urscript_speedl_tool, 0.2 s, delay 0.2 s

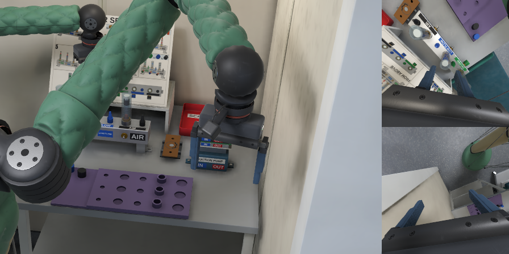R 114 708 959, 0 100 0, -96 0 28, 110. L -250 1006 1824, 0 100 2, -85 1 -53, 46. Base. Camera 1272, 4 54 84, 100 -7 0

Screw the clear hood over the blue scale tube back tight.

speedl(in_tool([0.004, 0.001, -0.001, 0.00, 0.00, 0.00]), a=5) # right
rq_move(0) # right
speedl(in_tool([0.001, 0.004, 0.002, 0.00, 0.00, 0.00]), a=5) # left
rq_move(149) # left
set_base([0.000, 0.000, 0.00])
